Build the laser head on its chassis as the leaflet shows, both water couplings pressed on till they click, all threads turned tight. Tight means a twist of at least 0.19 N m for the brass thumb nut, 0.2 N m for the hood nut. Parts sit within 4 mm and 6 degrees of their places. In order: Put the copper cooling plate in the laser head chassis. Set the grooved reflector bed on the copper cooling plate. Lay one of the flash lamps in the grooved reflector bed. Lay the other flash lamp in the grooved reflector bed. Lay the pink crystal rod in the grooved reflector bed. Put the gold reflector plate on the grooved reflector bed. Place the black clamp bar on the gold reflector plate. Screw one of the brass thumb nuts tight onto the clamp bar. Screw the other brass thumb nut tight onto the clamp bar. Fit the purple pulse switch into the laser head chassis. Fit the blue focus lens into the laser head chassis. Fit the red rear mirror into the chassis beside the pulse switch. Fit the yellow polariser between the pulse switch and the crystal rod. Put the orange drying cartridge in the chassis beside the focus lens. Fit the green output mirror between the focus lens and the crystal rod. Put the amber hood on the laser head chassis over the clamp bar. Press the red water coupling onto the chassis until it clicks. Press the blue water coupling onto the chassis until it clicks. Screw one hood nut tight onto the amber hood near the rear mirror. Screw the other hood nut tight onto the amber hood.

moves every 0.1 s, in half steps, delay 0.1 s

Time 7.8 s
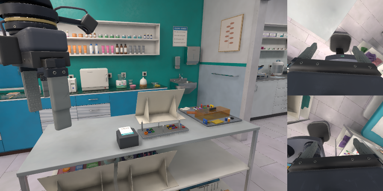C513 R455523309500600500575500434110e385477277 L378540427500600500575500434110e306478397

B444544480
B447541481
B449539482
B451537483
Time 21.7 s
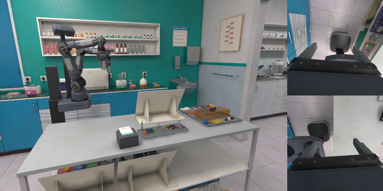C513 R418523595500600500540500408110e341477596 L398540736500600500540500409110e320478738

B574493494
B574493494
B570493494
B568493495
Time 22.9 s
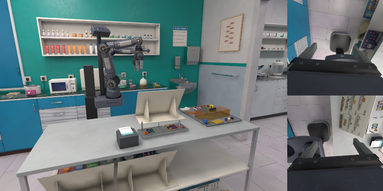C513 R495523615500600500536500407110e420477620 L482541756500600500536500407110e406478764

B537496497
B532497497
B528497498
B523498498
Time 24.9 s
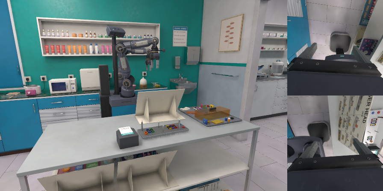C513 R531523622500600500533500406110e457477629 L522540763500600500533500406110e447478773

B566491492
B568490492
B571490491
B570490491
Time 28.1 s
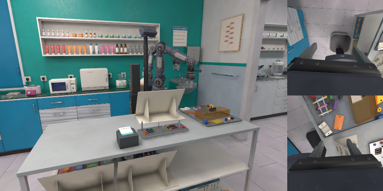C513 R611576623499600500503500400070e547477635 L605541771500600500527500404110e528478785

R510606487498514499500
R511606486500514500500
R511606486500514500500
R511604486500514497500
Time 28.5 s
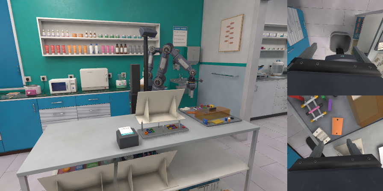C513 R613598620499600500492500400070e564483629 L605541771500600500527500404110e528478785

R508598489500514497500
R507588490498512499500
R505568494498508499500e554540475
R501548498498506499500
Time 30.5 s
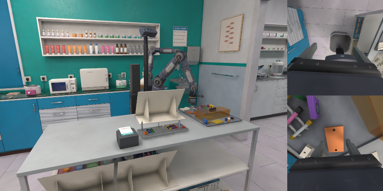C513 R616630617500600501481501402066e586499620 L605541771500600500527500404110e528478785

R499512502
hold
hold
R497498500500500500484
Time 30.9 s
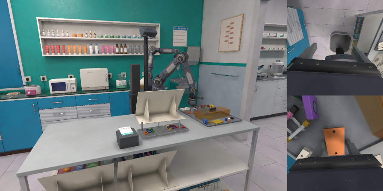C513 R616632617500600501481501402066e588501619 L605541771500600500527500404110e528478785

hold
R500498500
hold
hold
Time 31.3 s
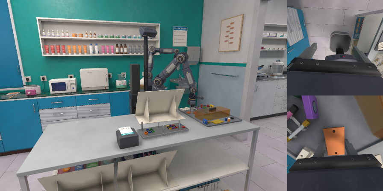C513 R616632617500600501481501402056e588501619 L605540771500600500527500404110e528478785

hold
R500472500498502499493
R501442498498504499500
R504412491500510500500
R513394480500518500500
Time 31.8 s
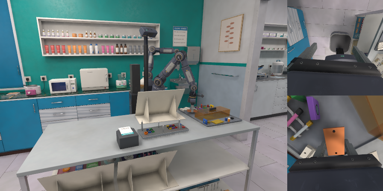C513 R617625617500600500479500402056e584497621 L605541771500600500527500404110e528478785

R527398458500520500500
R537414438500520500500
R536438415500520500500
R530458400500520500500
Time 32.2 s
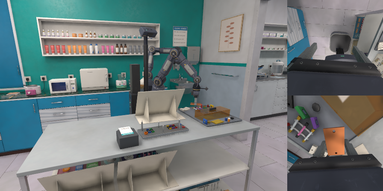C513 R624605605500600500464500407056e573489623 L605541771500600500527500404110e528478785

R511476388500520500500
R492488387498520499500
R468494389498520499500
R451496396498520499500
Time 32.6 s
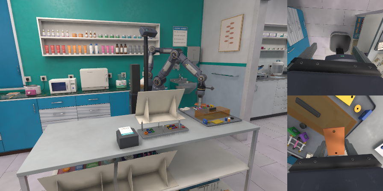C513 R623603581500600501451501413056e574494617 L605540771500600500527500404110e528478785

R435498404497520500500
R426498412497520500500
R419496422500520500500
R412496424500520500500
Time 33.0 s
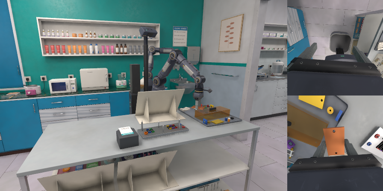C513 R611603564500600500440500420056e572496613 L605540771500600500527500404110e528478785

R405496429500520500500
R403496433497520500500
R401496439497520500500e468510476
R398496439499522502500
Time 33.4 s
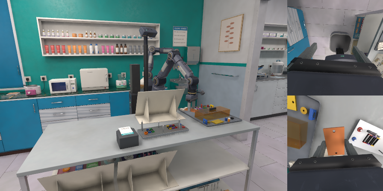C513 R589603548500600499428499431056e565498607 L605541771500600500527500404110e528478785

R397496443500520500500
R398496446500520500500
R392496447498520499500
R391496451500520500500
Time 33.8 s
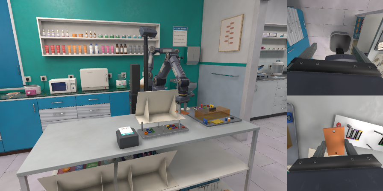C513 R569603537500600500419500442056e559501602 L605540771500600500527500404110e528478785

R390496453499520502500
R390498453499522502500
R390500453498522499500
R394506458498520499500
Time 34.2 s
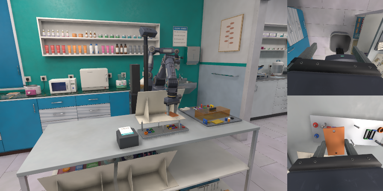C513 R546603526500600500411500455056e552507595 L605540771500600500527500404110e528478785

R410520467499516502500
R431536476499514502500
R462540487500510500500
R485536496500506500500
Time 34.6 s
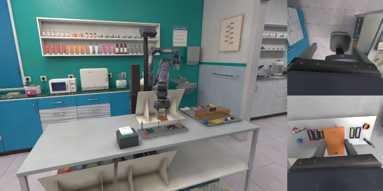C513 R532610521500600500407499464056e546515589 L604540771500600500527500404110e528478785

R497518500
hold
hold
R500496503
R500498503500502500500
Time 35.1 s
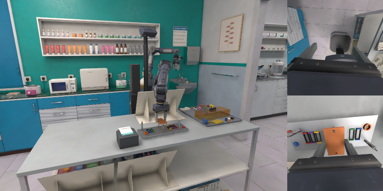C513 R531613521499600500406499465056e546517588 L604540771500600500527500404110e528478785

R500498503
R501500506500502497500
R501502506
R500502503
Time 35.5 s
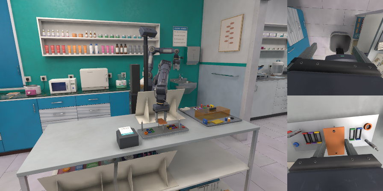C513 R532614521500600500406500466056e546517588 L605540771500600500527500404110e528478785

R499502502
R499504502
R499504502
R499504502
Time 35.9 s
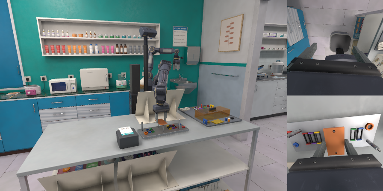C513 R532615521500600500406500466056e546517588 L604540771500600500527500404110e528478785

R499504502
R499508502
R499508502
R499508502
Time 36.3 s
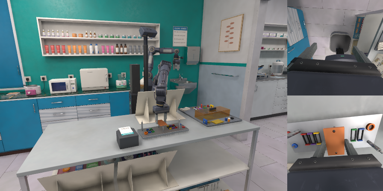C513 R532617521500600500406500466056e546519587 L604540771500600500527500404110e528478785

R499506502
R499508502
R499508502
R499508502
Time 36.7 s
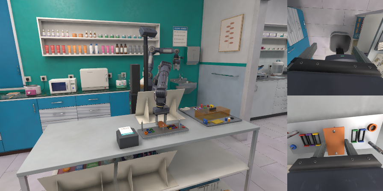C513 R532620521500600500406500466056e546520587 L604540771500600500527500404110e528478785

R499508502
R499508502
R499508502
R499508502
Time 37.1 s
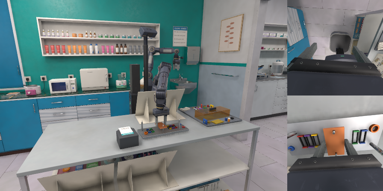C513 R532622521500600500406500466056e546521586 L604540771500600500527500404110e528478785

R499508502
R500508503
R499508502
R499508502
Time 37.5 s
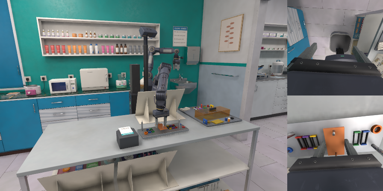C513 R532625521500600500406500466056e546523585 L604540771500600500527500404110e528478785

R499508502
R499506502
R499506502
R499508502
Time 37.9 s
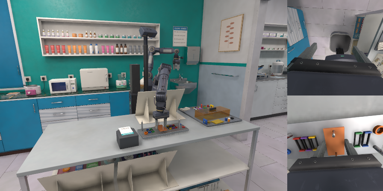C513 R532627521500600500406500466056e545524585 L604540771500600500527500404110e528478785

R499508502
R499504502
R499500502
hold
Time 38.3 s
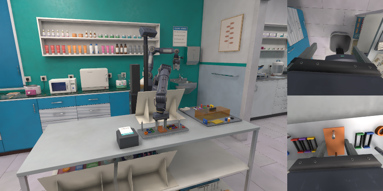C513 R532629521500600500406500466056e545525584 L604540771500600500527500404110e528478785

hold
R499496502
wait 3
R499498502500500500510
R499498502500500500505
hold
hold
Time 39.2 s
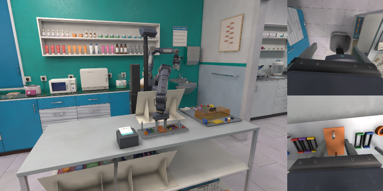C513 R532629521500600500406500466056e545525584 L604540771500600500527500404110e528478785

hold
hold
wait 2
R502470501
R506438502500500500540
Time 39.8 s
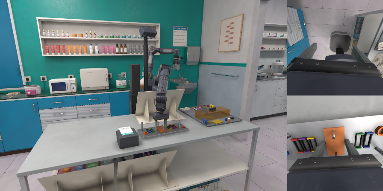C513 R532629521500600500406500466061e546524585 L604540771500600500527500404110e528478785

R524412505502498501540
R547408510503496502540
R575420513503496502540
R594442518503496500540
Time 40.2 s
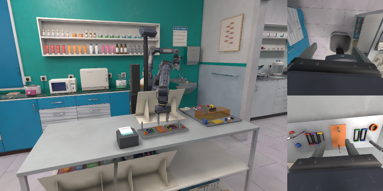C513 R539611522499600501406500465072e551514590 L604540771500600500527500404110e528478785

R609464521503496500527
R611482528504496501500
R612494534503496502500
R610498537502496501500
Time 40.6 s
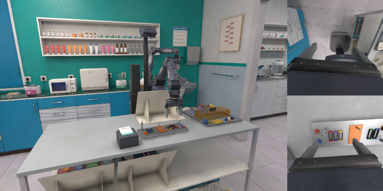C513 R558605526499600503407500462106e558510594 L605540771500600500527500404110e528478785

R608500543503496500500
R606500549503494500500
R604500558
R600500567502496501500
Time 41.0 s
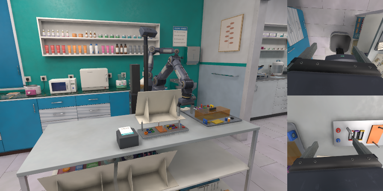C513 R584605536498600504409500459106e569507600 L605540771500600500527500404110e528478785

R589500574503496502500
R586500582504496501500
R573500589503496500500
R566500599503496500500
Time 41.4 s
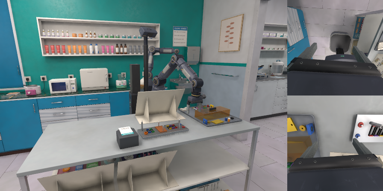C513 R602606551496600506410499457106e576503607 L605541771500600500527500404110e528478785

R554500608503494500500
R545500611504496501500
R531500616503496502500
R521500616503496502500
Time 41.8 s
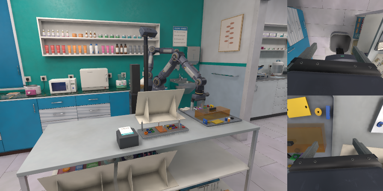C513 R614606573495600508411500454106e578497616 L605541771500600500527500404110e528478785

R512500621503496500500
R502500618503496500500
R491500618504496501500
R486500622503496502500
